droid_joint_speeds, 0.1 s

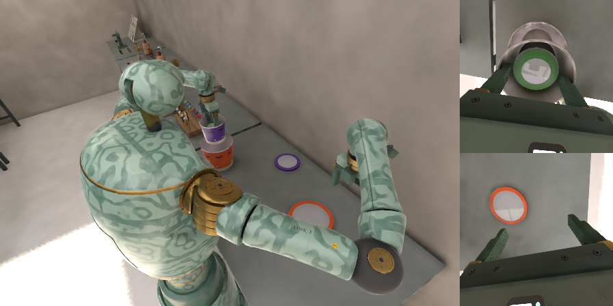R joints 79 71 -56 111 140 -136 103, 430 -386 1033, 0 -1 -100, -25 -97 1, 110. L joints 122 60 -113 119 129 -99 74, 426 275 1005, 1 0 -100, -22 -98 0, 87. Torso joints 306. Base. Camera -97 -559 1621, 45 63 -63, 75 -65 -12

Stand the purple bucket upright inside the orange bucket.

[0.00, 0.01, 0.00, 0.00, 0.00, 0.00, -0.01, 0.00, -0.16, -0.01, -0.01, 0.02, -0.20, 0.14, 0.00, 0.17, 0.000, 0.000, 0.000, 0.00]
